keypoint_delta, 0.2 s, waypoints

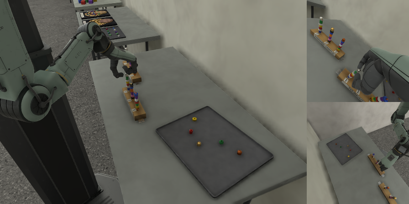R -142 481 825, 0 100 0, 86 0 51, 7, tips 22 38 129, 24 76 131, 8 53 89, -13 48 79. Base. Camera 594, -2 61 79, 100 3 0

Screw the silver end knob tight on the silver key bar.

R501501486504500502496500498t500500500i500496499m500500500r500500500 B500500500
